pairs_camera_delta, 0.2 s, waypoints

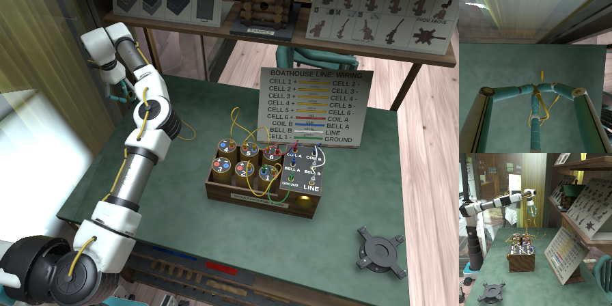R -396 -212 1188, 0 39 92, 73 -63 27, 8, tips 0 -11 199, 9 4 200, -9 5 200. Base. Camera 992, -3 -62 -78

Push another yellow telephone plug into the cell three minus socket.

position x=-1 y=-13 z=-17 rotation rx=+0.1 ry=+0.0 rz=+0.0 grip=-8 thumb thumb_x=+0 thumb_y=+1 thumb_z=+0 index index_x=-13 index_y=-2 index_z=-4 middle middle_x=+14 middle_y=-3 middle_z=-5 | base forward=+0 left=+0 turn_left=+0.0
